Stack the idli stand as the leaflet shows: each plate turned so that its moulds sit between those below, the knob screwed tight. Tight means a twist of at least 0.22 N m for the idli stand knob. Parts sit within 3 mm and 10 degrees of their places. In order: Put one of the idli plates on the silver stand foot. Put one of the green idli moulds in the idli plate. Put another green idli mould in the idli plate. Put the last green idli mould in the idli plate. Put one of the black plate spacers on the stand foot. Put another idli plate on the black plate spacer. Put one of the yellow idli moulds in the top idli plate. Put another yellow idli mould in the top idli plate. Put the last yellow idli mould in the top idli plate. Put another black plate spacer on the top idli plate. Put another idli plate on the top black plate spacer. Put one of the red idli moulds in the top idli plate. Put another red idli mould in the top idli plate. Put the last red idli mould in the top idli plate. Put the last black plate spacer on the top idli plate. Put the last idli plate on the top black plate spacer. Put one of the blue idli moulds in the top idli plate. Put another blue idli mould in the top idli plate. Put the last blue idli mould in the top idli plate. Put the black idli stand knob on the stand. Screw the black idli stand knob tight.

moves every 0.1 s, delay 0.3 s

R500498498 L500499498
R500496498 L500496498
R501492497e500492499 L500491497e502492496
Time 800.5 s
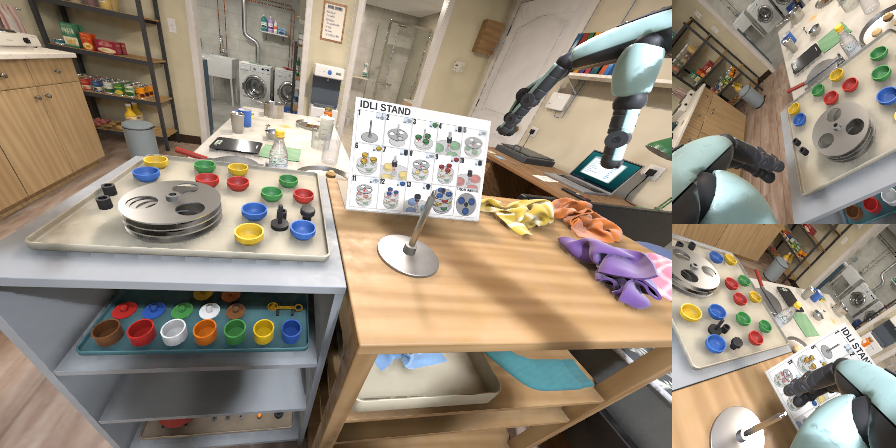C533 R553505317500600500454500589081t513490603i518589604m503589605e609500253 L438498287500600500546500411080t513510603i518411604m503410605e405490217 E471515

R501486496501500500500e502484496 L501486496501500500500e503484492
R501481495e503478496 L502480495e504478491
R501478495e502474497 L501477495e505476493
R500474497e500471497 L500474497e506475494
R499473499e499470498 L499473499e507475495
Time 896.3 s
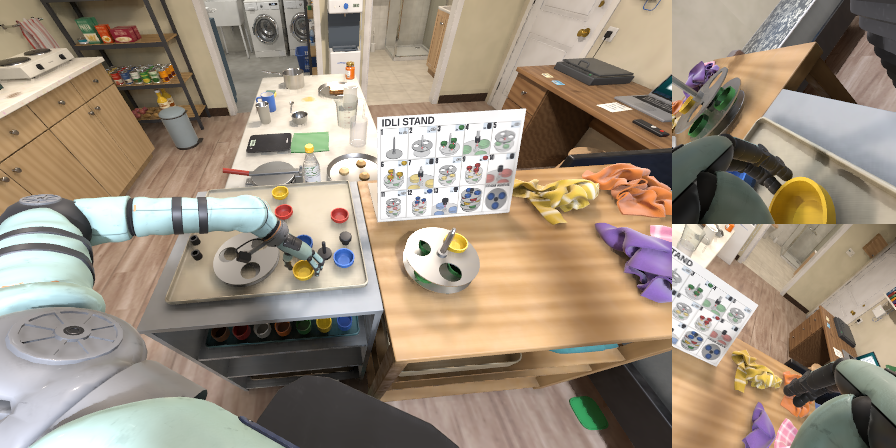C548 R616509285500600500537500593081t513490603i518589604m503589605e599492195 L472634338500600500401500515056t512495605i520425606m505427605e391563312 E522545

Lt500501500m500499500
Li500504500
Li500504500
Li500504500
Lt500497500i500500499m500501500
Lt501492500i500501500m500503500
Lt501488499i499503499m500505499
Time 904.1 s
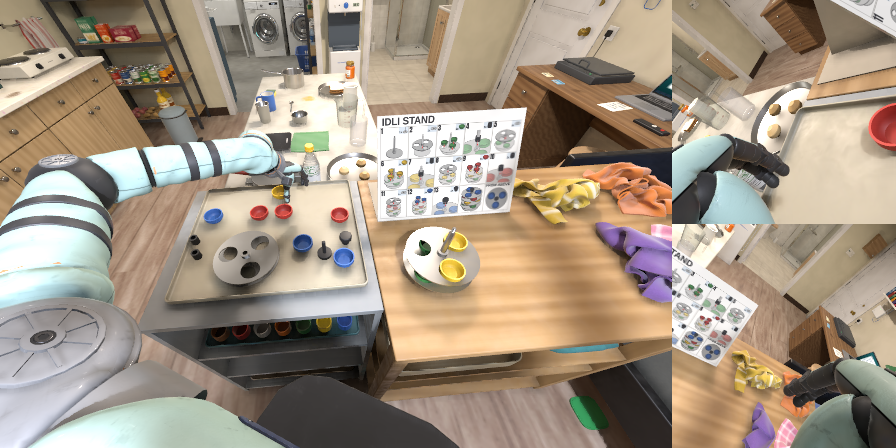C548 R616509285500600500537500593081t513490603i518589604m503589605e599492195 L463615393500600499456500410072t512503604i520418605m505419605e401553321 E522545

L475512530501487501500
L483510521501491501500
L491505510501495501500
L498501502
hold
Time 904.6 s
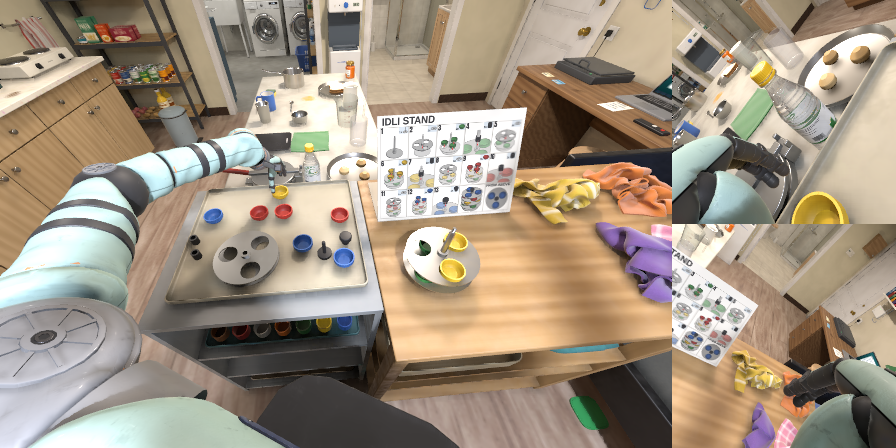C548 R616509285500600500537500593081t513490603i518589604m503589605e599492194 L446622412501600499482499402072t512503604i520418605m505419605e408559325 E522545

hold
hold
hold
L501498499
L502498499
hold
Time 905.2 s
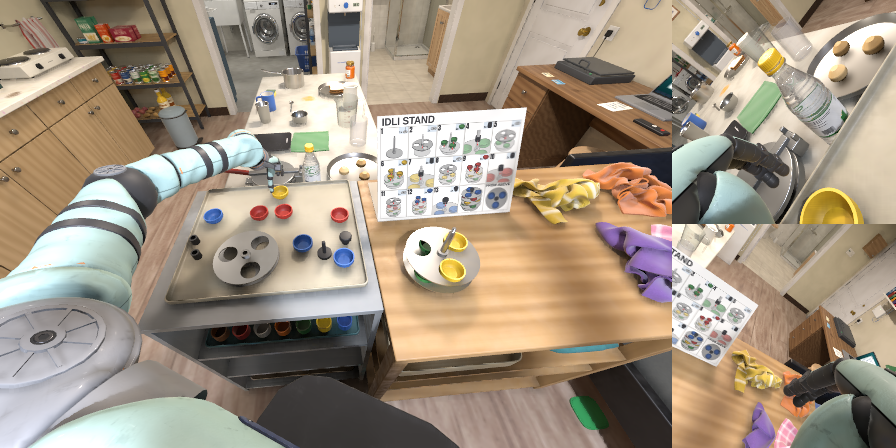C548 R616509285500600500537500593081t513490603i518589604m503589605e599492195 L444623414500600500485500401072t512503604i520418605m505419605e410561326 E522545

hold
hold
L501509499e506503502
L501520500t500496500i500503500m500503500
L501520500t500497500i500501500m500501500
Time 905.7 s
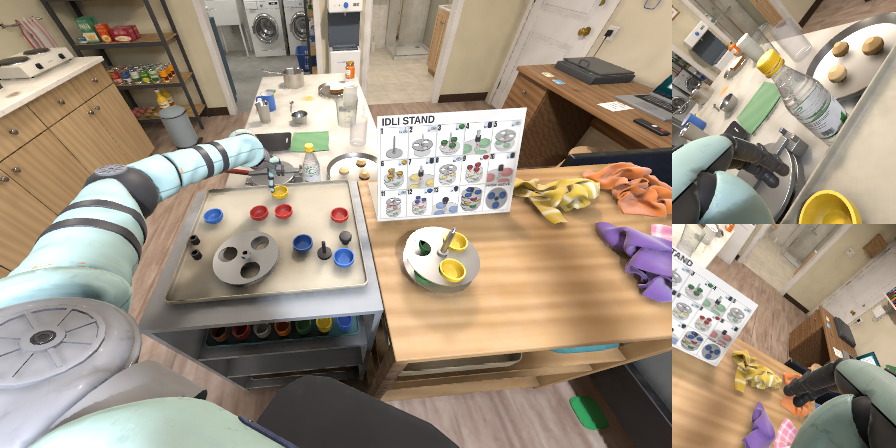C548 R616509285500600500537500593081t513490603i518589604m503589605e599492195 L445623414500600500485500401072t512503604i520418605m505419605e411561326 E522545

L501516499t500493501i500503501m500503500
L500509499t500496500i500504500m500504500
Lt500495500m500505500
Lm500505500
L499498499t500496500i500504500m500505500
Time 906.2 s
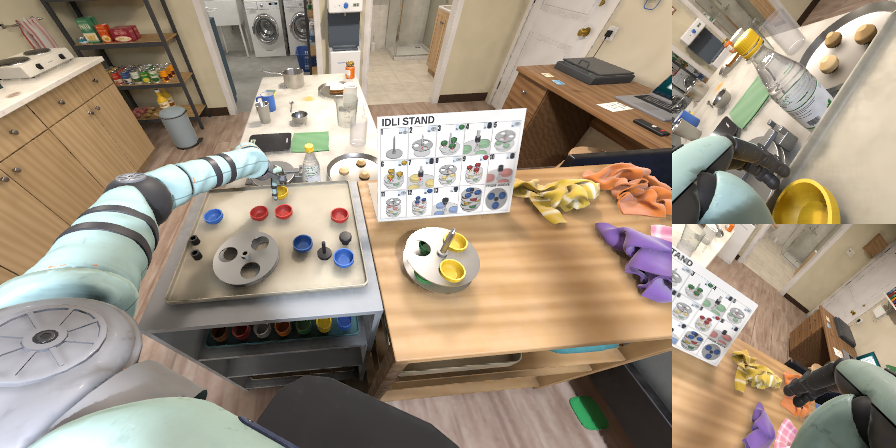C548 R616509285500600500537500593081t513490603i518589604m503589605e599492194 L445633414500600500485500401066t512499605i520420606m505421605e414565327 E522545

Lt500496500i500505500m500505500
Lt500496500m500505500
Lt500496500i500504500m500505500
Lt500501500i500505500m500499500
Lm500499500
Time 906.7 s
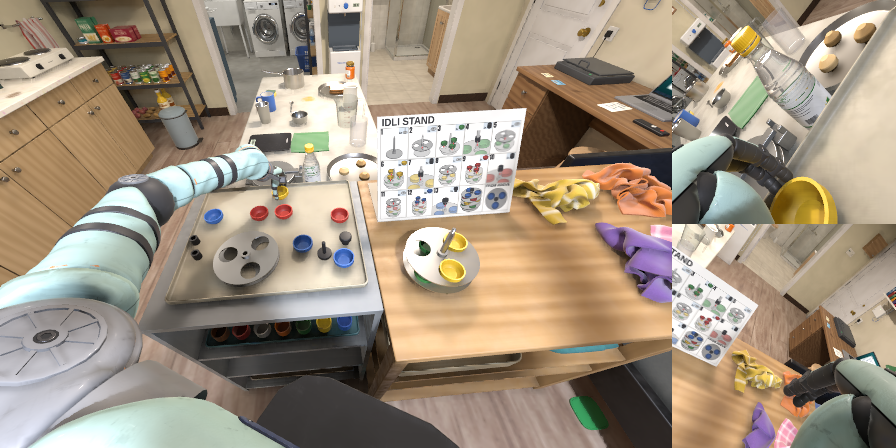C548 R616509285500600500537500593081t513490603i518589604m503589605e599492195 L445633414500600500485500401053t513493605i520428605m505428605e415566327 E522545

Lt500496500i500501500m500502500
Lt501490500i500501500m500505500
Lt501486499i500503500m500507499
Lm500505499
Li499506500m500506499
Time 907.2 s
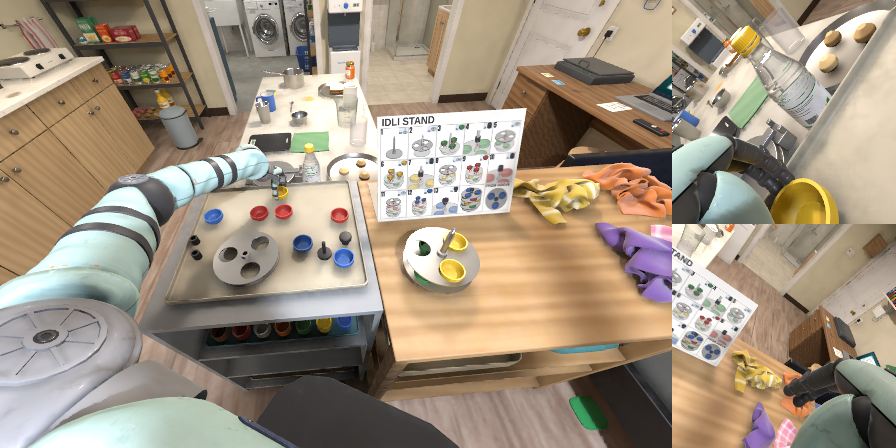C548 R616509285500600500537500593081t513490603i518589604m503589605e599492195 L445633414500600500485500401052t512494605i520430605m505429605e415566327 E522545

hold
Lm500507499
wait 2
L503487496
L508476492
L521476484
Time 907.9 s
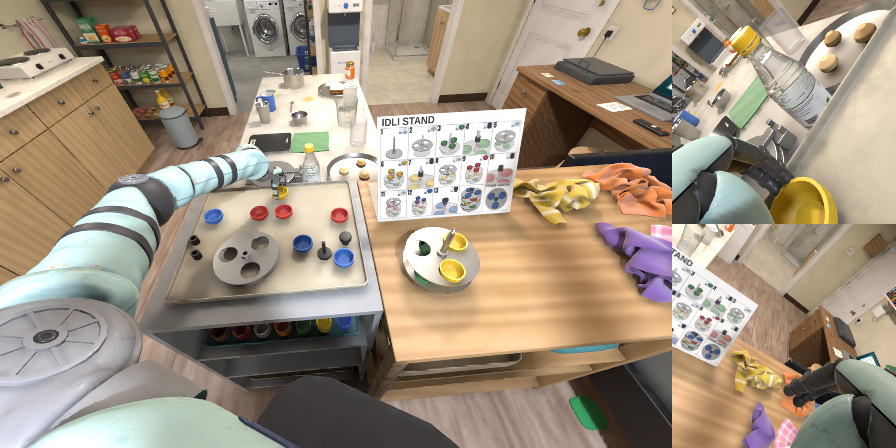C548 R616509285500600500537500593081t513490603i518589604m503589605e599492195 L445633414500600500485500401050t513492604i520430606m505430606e415566327 E522545

L535481475
L541485471
L543488470
L543490470e507495504
L542491470
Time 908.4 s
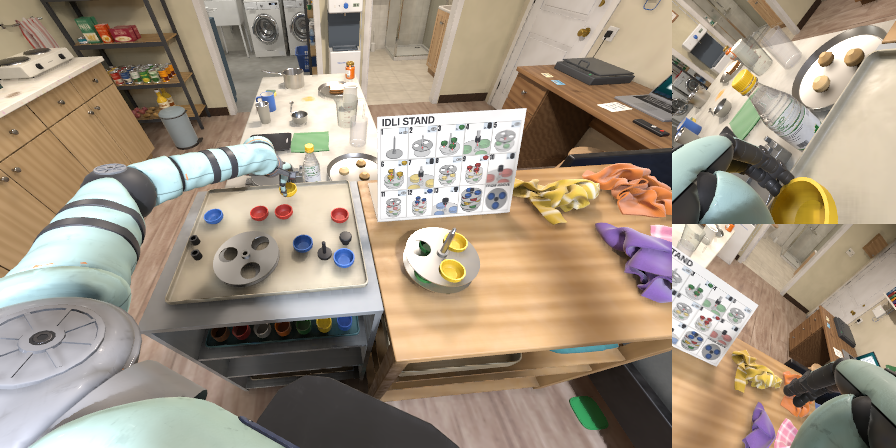C548 R616509285500600500537500593081t513490603i518589604m503589605e599492195 L457624406500600501485501401050t513492604i520430606m505430606e410560326 E522545

L543491470
L543491469
L542491470
L542492470
L543492470
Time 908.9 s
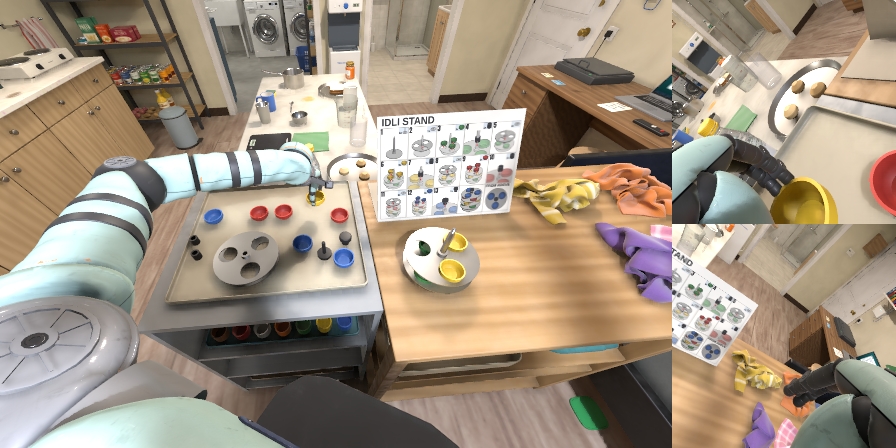C548 R616509285500600500537500593081t513490603i518589604m503589605e599492195 L480619390500600501485501401050t513492604i520430606m505430606e414559328 E522545

L543492470e530499508
L542493470
L542493470
L542493470
L542493470
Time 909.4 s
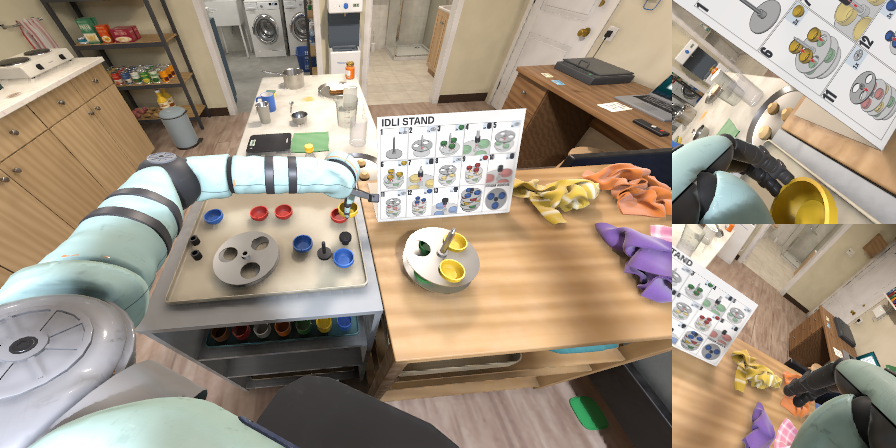C548 R616509285500600500537500593081t513490603i518589604m503589605e599492195 L504616374500600500485500401050t513492604i520430606m505430606e427560332 E522545

L542494470
L541495470t499488499i500505499
L541496470
L539497472e542498493
L532498477
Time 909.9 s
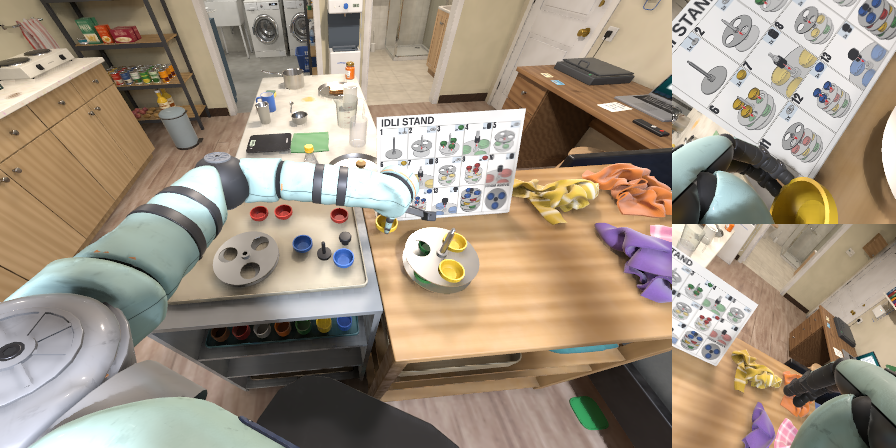C548 R616510285500600500537500593081t513490603i518589604m503589605e599492195 L528613358500600500485500401050t513492604i520430606m505430606e447561334 E522545

L522499483
L511499491
hold
L498498499
hold
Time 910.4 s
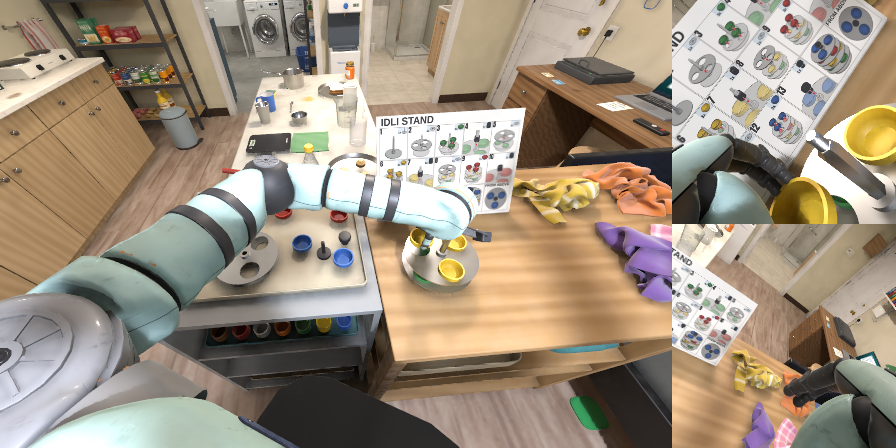C548 R615509285500600500537500593081t513490603i518589604m503589605e598492195 L546613346500600500485500401049t512492604i520430605m506430606e467560331 E522545

L499500500
L499508502t501489499i500505500
L499515502
L498515501
L498512500t501491500i500504500m500505499
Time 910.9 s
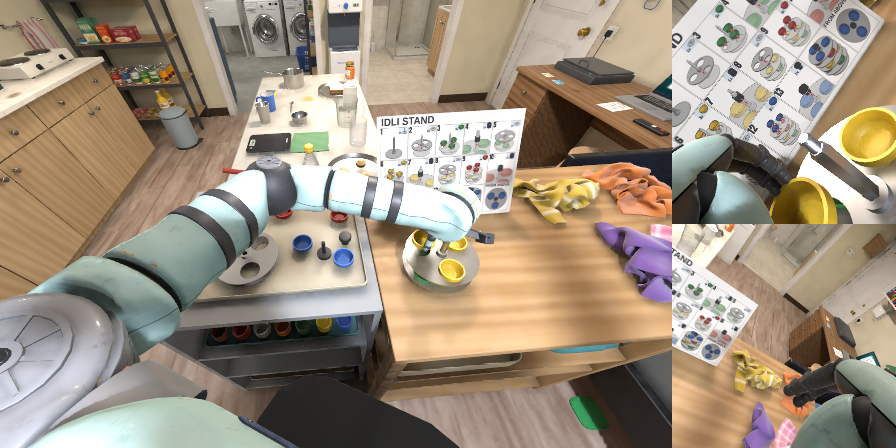C548 R616509285500600500537500593081t513490603i518589604m503589605e598492195 L546613346500600500485500401049t512492604i520430605m506430606e468561330 E522545

L499507500t500497500i500501500m500502500
Lt500501500i500499500m500499500
Lt500501500i500498500m500498500
Lt500502500i500498500m500498500
L498499499t500502500i500497500m500497500
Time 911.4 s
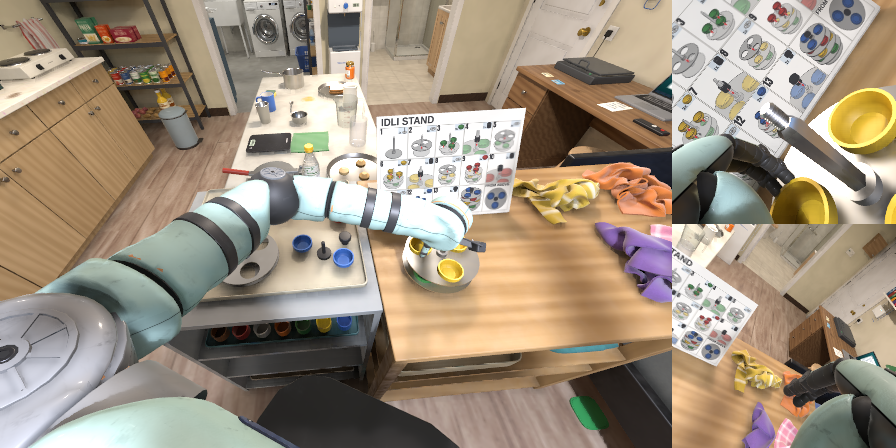C548 R615509285500600500537500593081t513490603i518589604m503589605e598492195 L546620347500600500485500401051t512493604i520430605m506430606e468565329 E522545

Lt500505500i500494500m500495500
Lm500495500
hold
hold
hold
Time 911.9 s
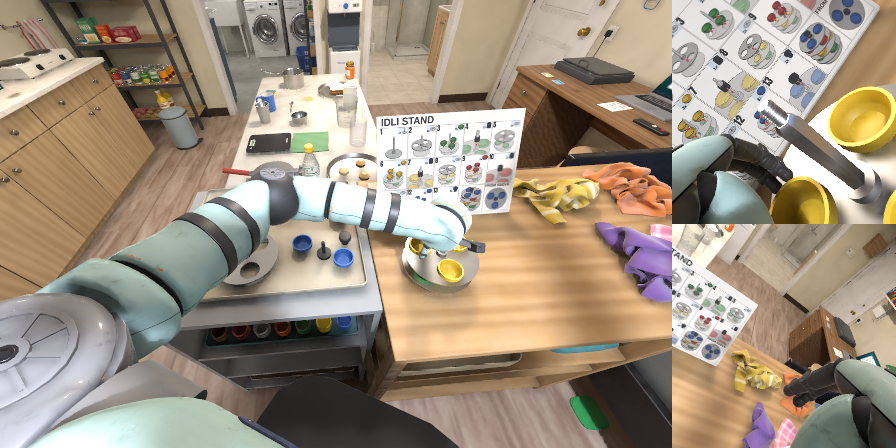C548 R615509285500600500537500593081t513490603i518589604m503589605e598492195 L546621347500600500485500401059t512497604i520425605m506425606e468565329 E522545

hold
L498498500
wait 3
L498485500
L497471503t500497500i500504500m500503500
L492464514500501499500t500491500i500509500m500508500
L485462526499503498500t500488500i500512500m500512500
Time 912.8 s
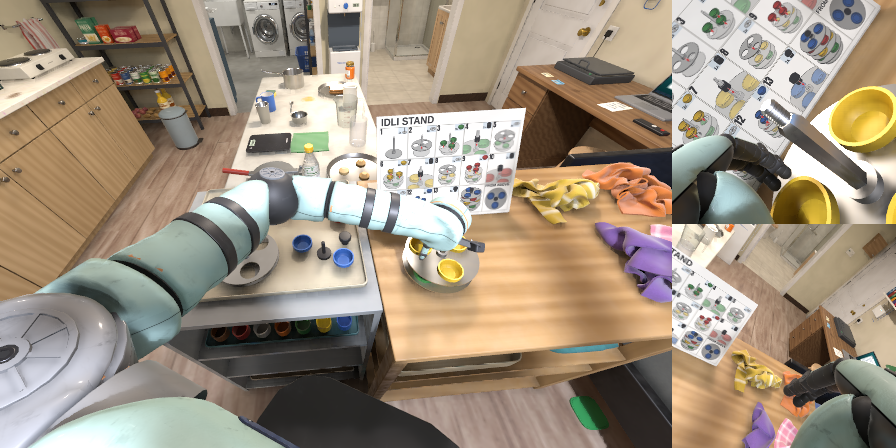C548 R615509285500600500537500593081t513490603i518589604m503589605e598492195 L546620347500600500485500401064t512499604i520422605m506423606e468565329 E522545

L479465534499504498500t500496500i499502500m500502499
L475470538500504498500i500501500m500501500
L471476540500503497500t500497500i500503500m500503500
L468480540499503497500i500504500m500504500
L465483538499504497500t500499500i500502500m500502500
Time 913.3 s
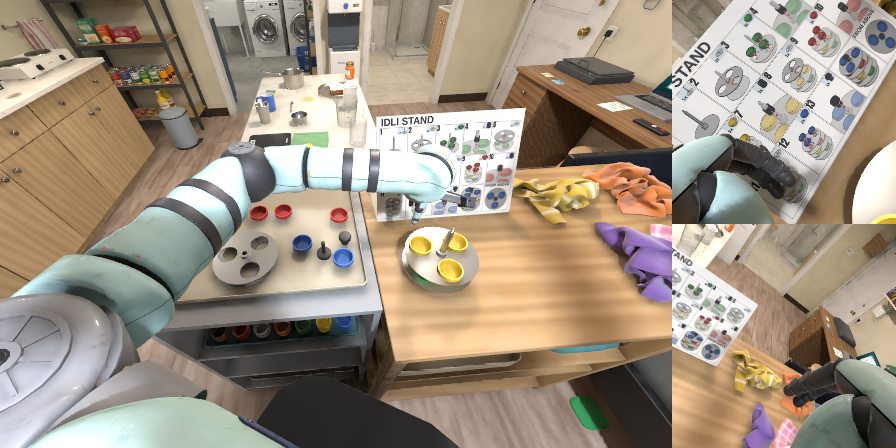C548 R615509285500600500537500593081t513490603i518589604m503589605e598492195 L539601360503600499481500402047t512490605i520431605m506431605e459556333 E522545

L462486537500504497500t500499500i500501500m500501500
L460490536500504498500t501495500i500503500m500503500
L458492534500504498500t500498500i500501500m500502500
L456494532500504497500t500497500i500502500m500502500
L454496529499504497500t500501500i500499500m499500500e472498496
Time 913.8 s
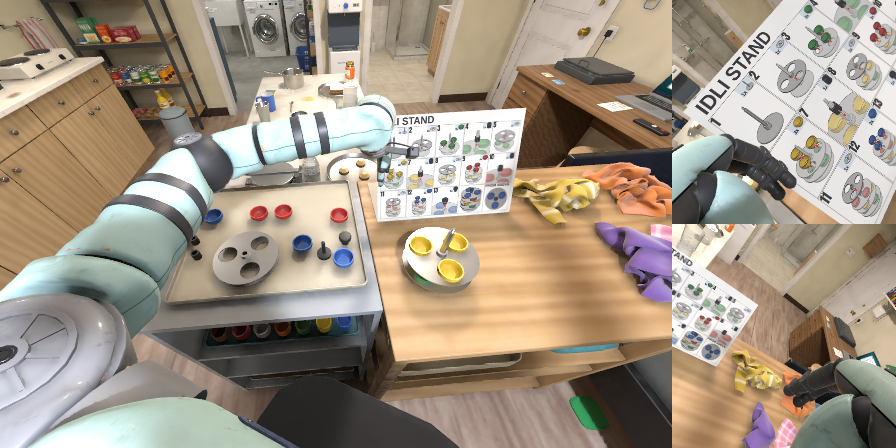C548 R616509285500600500537500593081t513490603i518589604m503589605e599492195 L521592381508600498474500404042t512489605i520434605m506433605e442553335 E522545

L452499526499503497500
L451501523500503497500m500499500
L450503520500504498500
L448504517499504498500
L448506514499504498500
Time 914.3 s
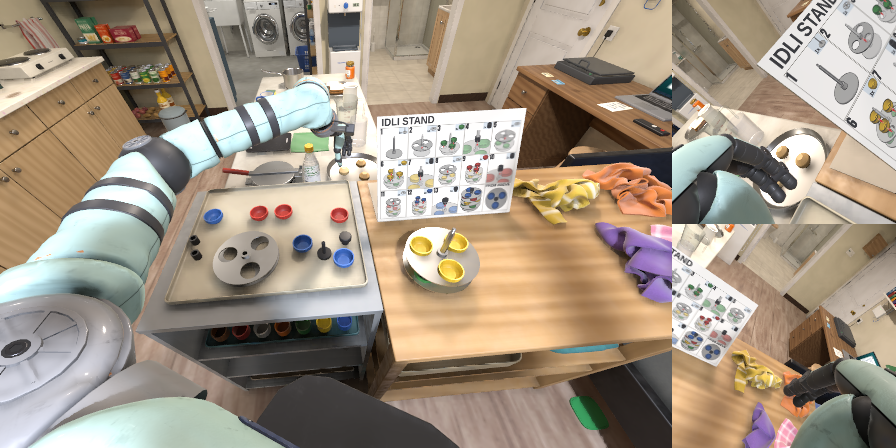C548 R616509285500600500537500593081t513490603i518589604m503589605e599492194 L496591398513599495467500406039t513486605i520435605m505435605e425553333 E522545

L448507510499504498500
L447509506499504497500
L447511503499504497500
L447512500499503498500
L448512496499503498500
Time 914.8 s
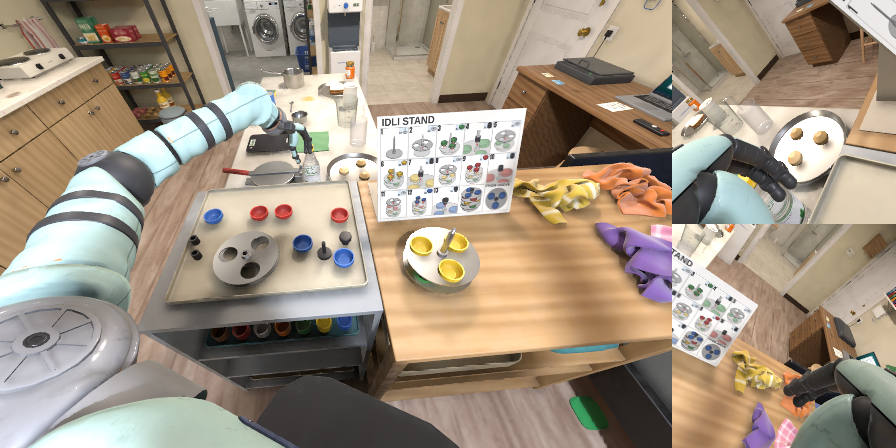C548 R616509285500600500537500593081t513490603i518589604m503589605e599492194 L468595406516598492459500409039t513487605i520435605m506435605e411555327 E522545

L449513492499504498500
L449514489499504498500
L451515486499504498500
L452516483498504498500
L453516479498504498500
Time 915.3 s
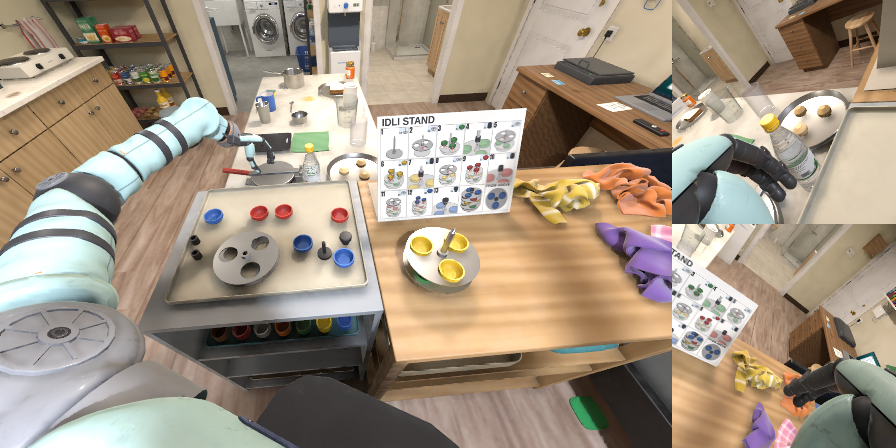C548 R616509285500600500537500593081t513490603i518589604m503589605e599492195 L439603404520597489453500412039t513487605i520435605m506435605e399559320 E522545

L454515476498504498500
L456516474498504498500
L458516472499504498500
L460516469498504498500
L461516467498504498500
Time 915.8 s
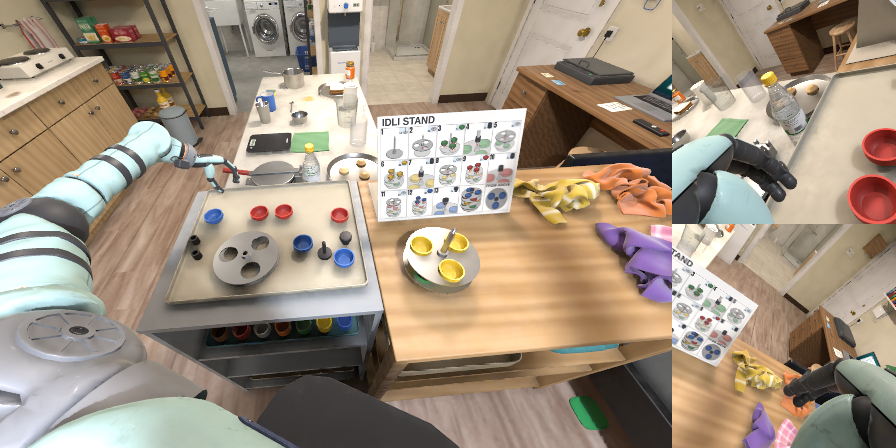C548 R616509285500600500537500593081t513490603i518589604m503589605e599492195 L413612393524596485446500416039t513487605i520435605m506435605e390563310 E522545

L463515465498504498500e489511480
L466514464498504499500e490516479
L474512469498503499500e493514483
L482508476498502499500e496511488
L491503487
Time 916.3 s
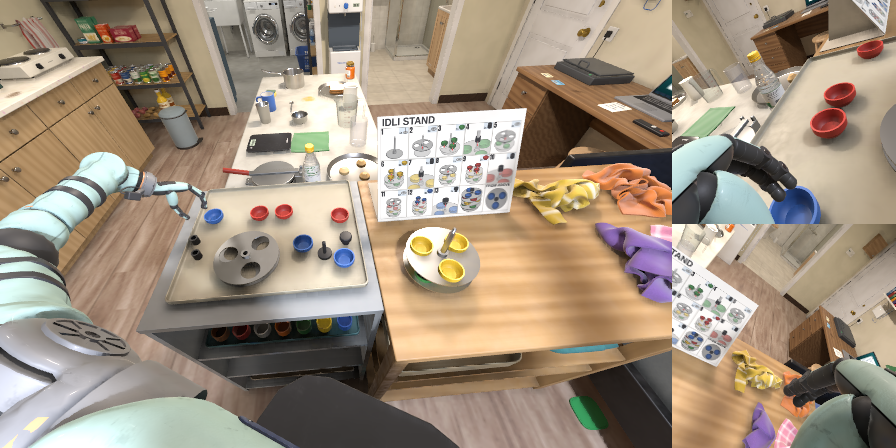C548 R616509285500600500537500593081t513490603i518589604m503589605e599492195 L391621376526595481440501420039t513487605i520435605m506435605e382567300 E522545

L498500495
hold
hold
hold
hold
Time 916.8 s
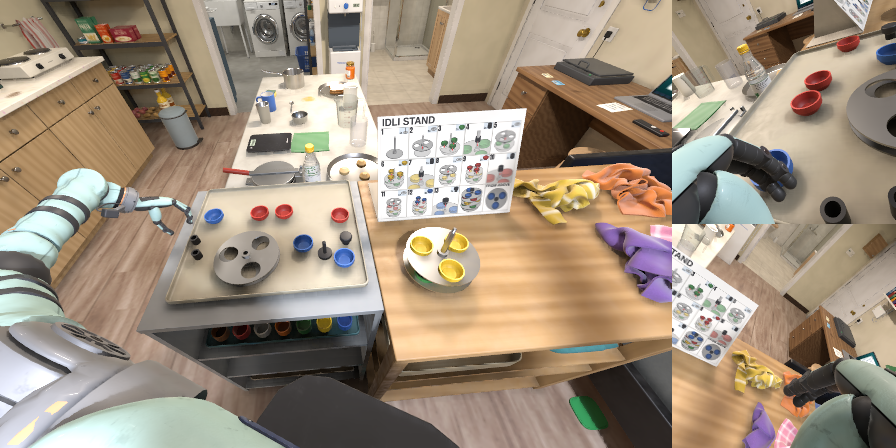C548 R616509285500600500537500593081t513490603i518589604m503589605e599492195 L384625368527594478438500422039t513487605i520434605m506435605e380572294 E522545

L501497499
L502497499
hold
hold
hold
Li500499500m500501500
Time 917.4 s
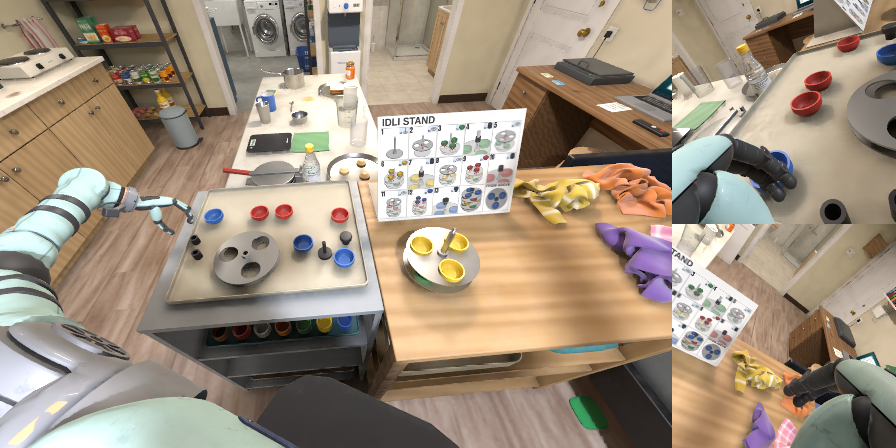C548 R616509285500600500537500593081t513490603i518589604m503589605e599492195 L384625368527594478438500422039t513487605i520434605m506435605e380571294 E522545

Lt500506501i498493501m499509496
Lt500512501i496488501m499522483
Lt500519500i496483500m499527466
Lt501515499i496485498m500519466
Lt500512498m500507476
Lt500507498i497494498m501501489
Lm501501494
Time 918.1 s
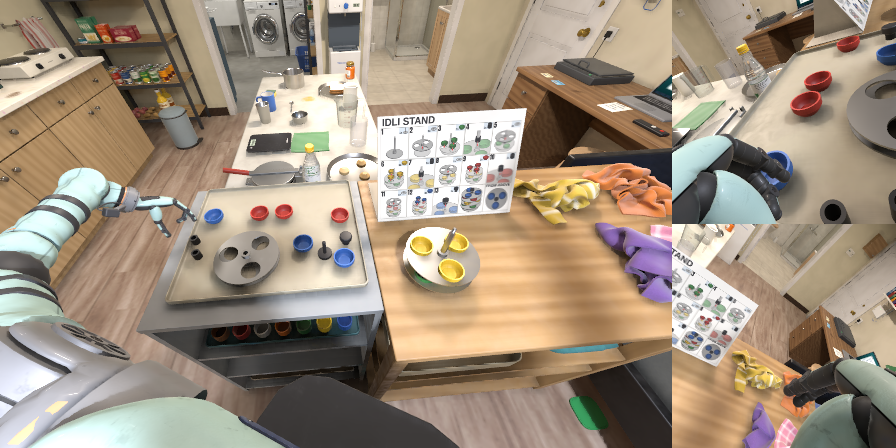C548 R616509285500600500537500593081t513490603i518589604m503589605e599492195 L384625368527594478438500422048t513501606i517420606m504460582e380571294 E522545

hold
Li499499500
Lm500500499
hold
hold
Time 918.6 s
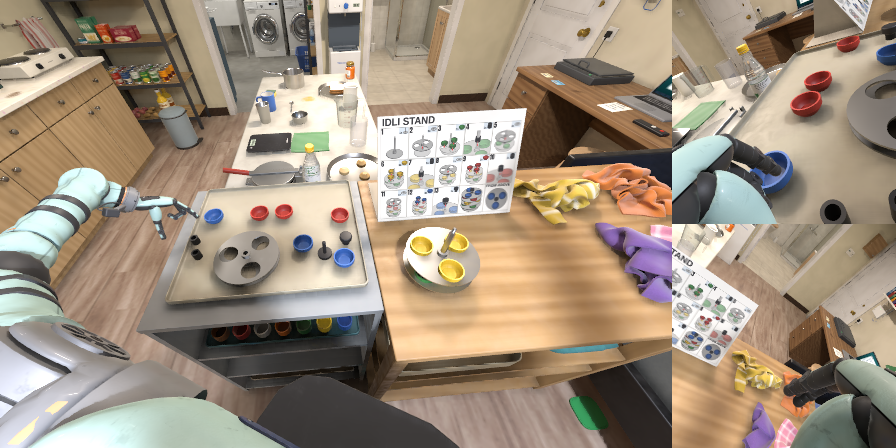C548 R616509285500600500537500593081t513490603i518589604m503589605e599492195 L384625368527594478438500422060t513510603i513411604m506464563e380571294 E522545

L503501497t500491501i500504501
L505504496t500486501i500509501
L505505496t500485501i500511501
L506505496t500488500i500513500
L506505496t500488500i500513500
L506505496t500493500i500512500
L505505496501500500500t500494500i500506500
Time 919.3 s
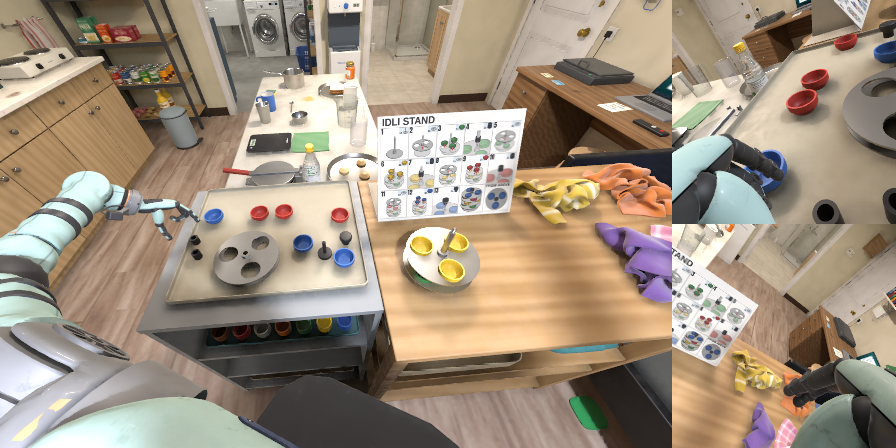C548 R616509285500600500537500593081t513490603i518589604m503589605e599492195 L386627367527594478438499422044t513498605i513420605m505463563e379572292 E522545

L505505496t500497500i500505500
L506506496i500505500
L505507496t500497500
L503505497t500496500i500505500
Lt500496500i500505500
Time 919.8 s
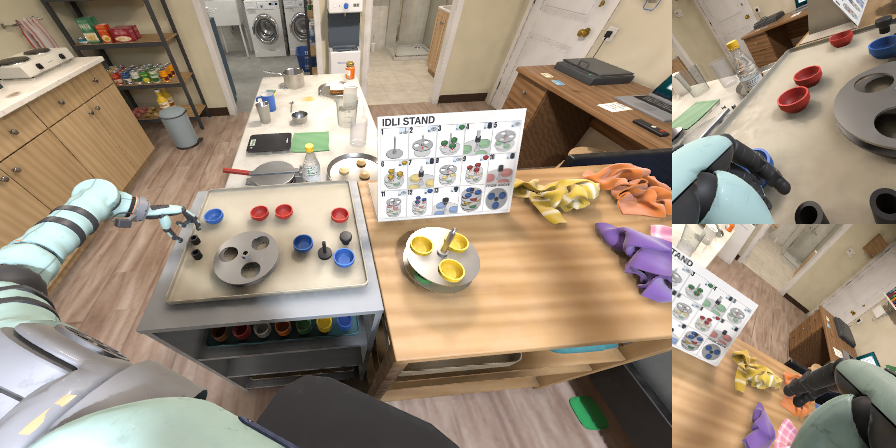C548 R616509285500600500537500593081t513490603i518589604m503589605e599492195 L389631366527594479438500422026t513487605i513434605m505463563e379575290 E522545

Lt500496500i500505500
L500498499t500496500i500505500
Lt500496500i500505500
Lt500495500i500505500
Lt500495500i500505500
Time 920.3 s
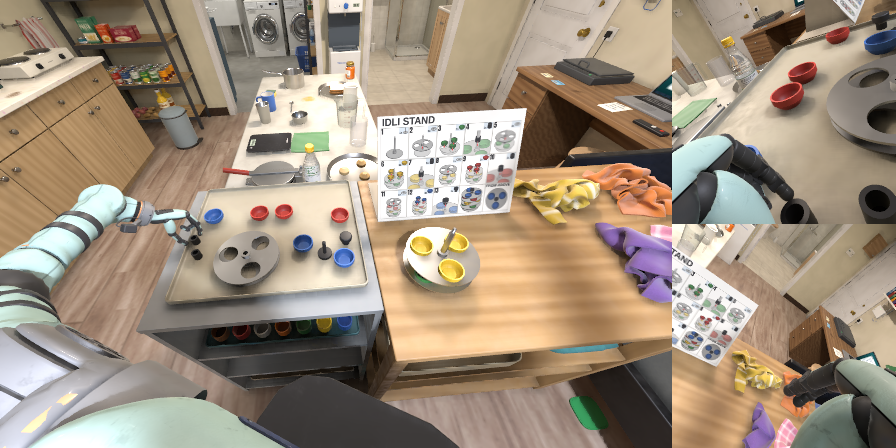C548 R616509285500600500537500593081t513490603i518589604m503589605e599492195 L390634365527594479438500422018t513483605i513441605m505463563e379576289 E522545

Lt500495500i500505500
Lt500498499i500503499
Lt500494498i501506498m500500498
L501496499t501490497i502510496m500500497
L505487499t501489497
L512478497t501488497i502510497m500500497
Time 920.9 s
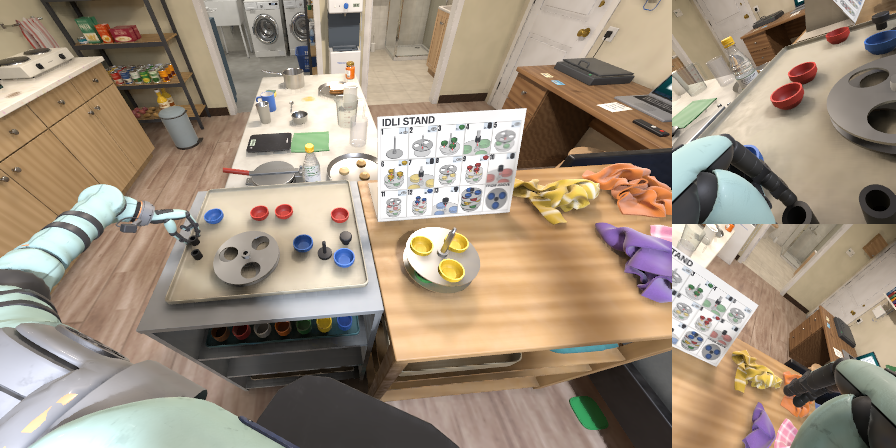C548 R616509285500600500537500593081t513490603i518589604m503589605e599492195 L390634365527594479438500422010t513478605i513447606m505463563e379576289 E522545

L527477494500498500500i501510497m500500497
L542479493500497500500
L550481491500496499500t501489498m500500497
L552483491500495499500
L552485491500495499500
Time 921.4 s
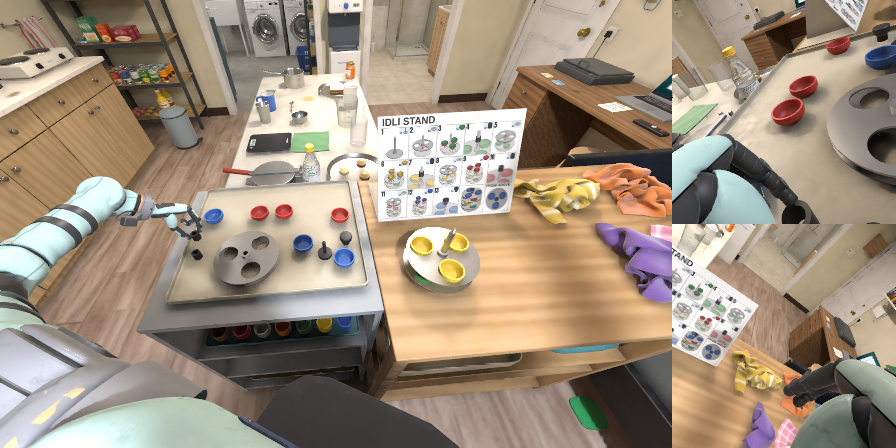C548 R616509285500600500537500593081t513490603i518589604m503589605e599492195 L396627364526594479439500421009t513477604i514448605m505463558e376572285 E522545

L552485491500496499500m500500498
L552485492500496499500
L551485492500495499500
L551485492500495499500m500499498
L552484491500495499500
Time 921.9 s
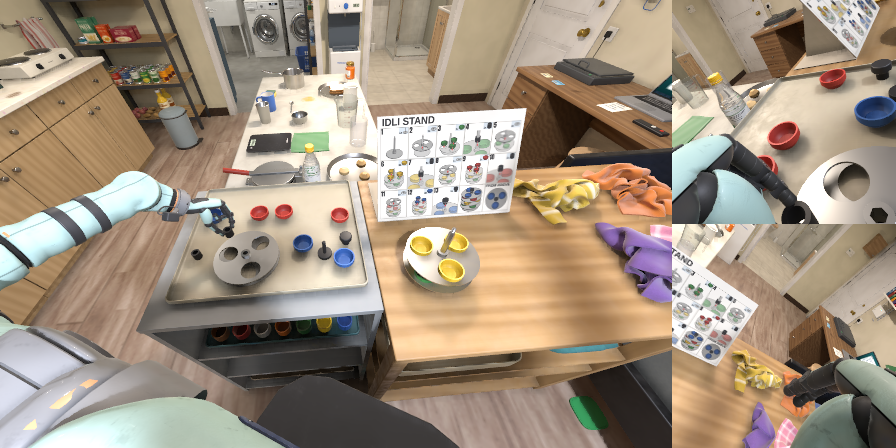C548 R616509285500600500537500593081t513490603i518589604m503589605e599492195 L424619360528594482445500416009t513477605i513448605m506463555e372563283 E522545

L552484491500495499500
L552485492500495499500
L551485492500496499500
L551484492501496500500
L551485491501495500500
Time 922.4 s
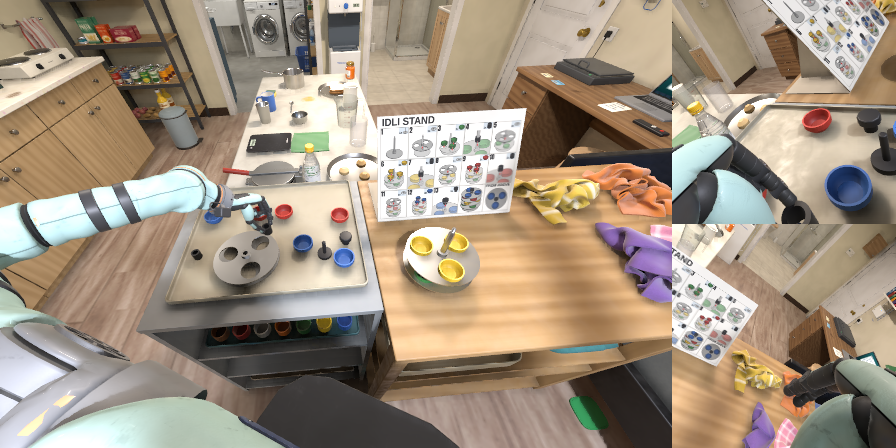C548 R616509285500600500537500593081t513490603i518589604m503589605e599492195 L453612356530594484454499411010t513477605i513448605m506462553e376557293 E522545

L551485491500495499500
L551485491500495499500
L551486491500495500500e544520531
L551486491500496500500
L551486492500496500500
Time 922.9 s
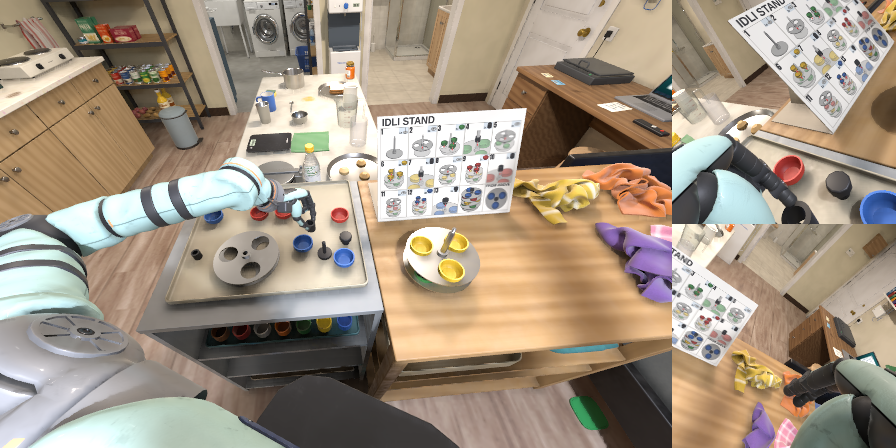C548 R616509285500600500537500593081t513490603i518589604m503589605e599492195 L481604352531594487462500408010t513477605i513448605m506462553e389568308 E522545

L551487492500495500500
L551488491501495499500
L551488490501495499500
L550488491500495500500
L550489491500496500500
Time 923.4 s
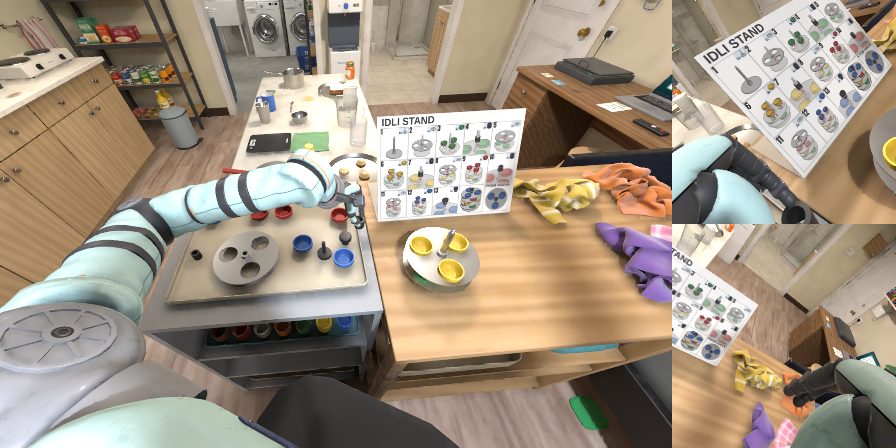C548 R616509285500600500537500593081t513490603i518589604m503589605e599492195 L510598348532594489470499405010t513477605i513448605m506462553e416575325 E522545

L551491491500496499500
L550493491500495499500
L548495492501495499500
L539497493501496499500
L527498495
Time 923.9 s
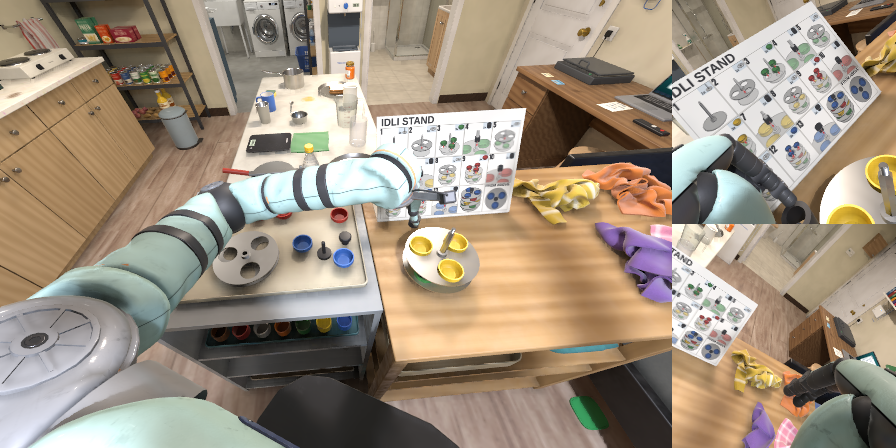C548 R616509285500600500537500593081t513490603i518589604m503589605e599492195 L539592344533594492479499402010t513477605i513448605m506462553e448573331 E522545

L513499498500499499500
hold
hold
hold
hold
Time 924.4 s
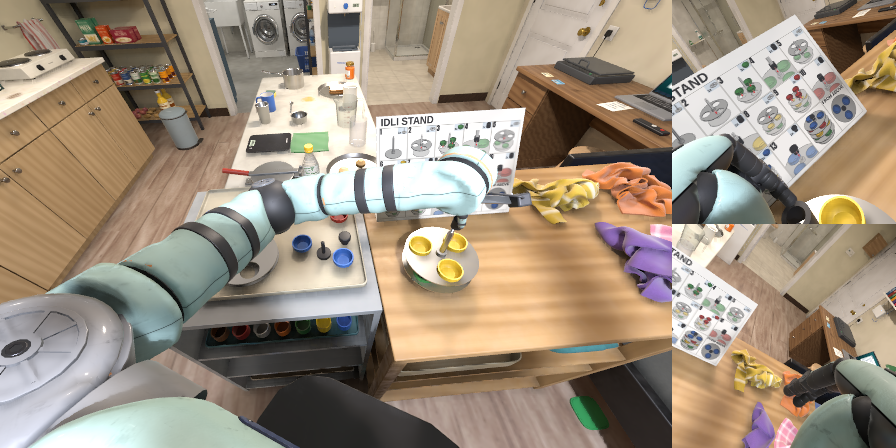C548 R615509285500600500537500593081t513490603i518589604m503589605e598492195 L558591341533594495485500401010t513477605i513448605m506462553e467570328 E522545

L499498499
L499499500
L498502501
L497504501
L498503501
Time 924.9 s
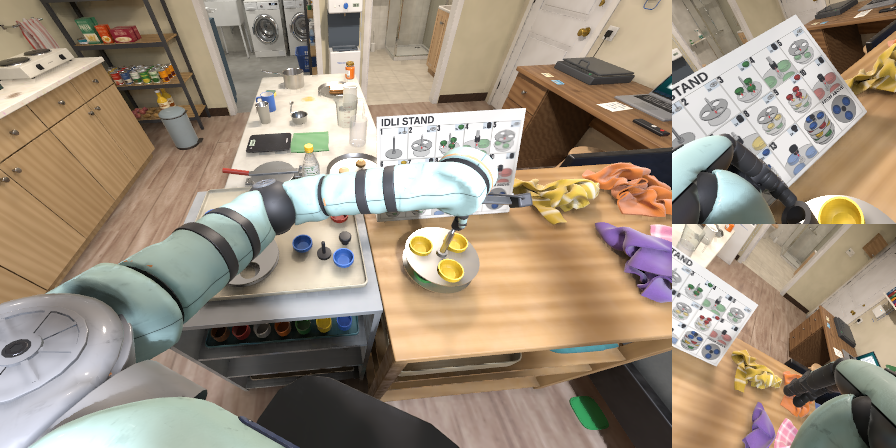C548 R616509285500600500537500593081t513490603i518589604m503589605e598492195 L558591341534594495485500401010t513477605i513448605m506462553e467570328 E522545

L498503501
L498504501
L499504500
L499504499
L498504499
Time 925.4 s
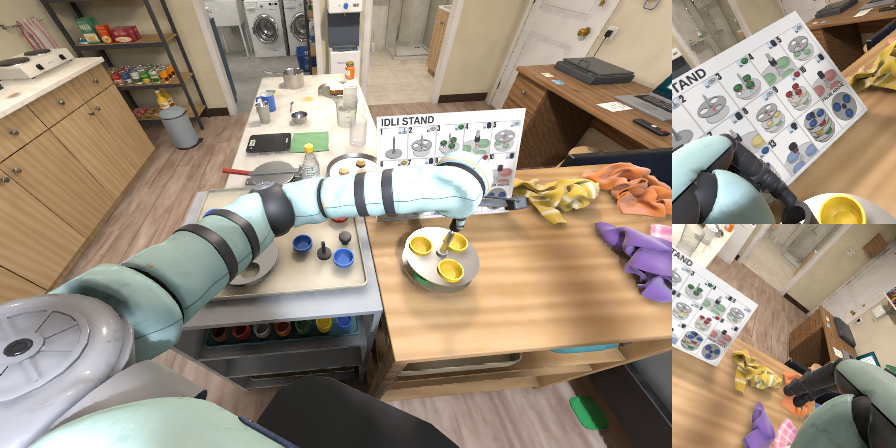C548 R615509285500600500537500593081t513490603i518589604m503589605e598492195 L558594342534594495485500401010t513477605i513448605m506462553e467571328 E522545

L498504499
L499504499
L499504499
L498503500
L498501500
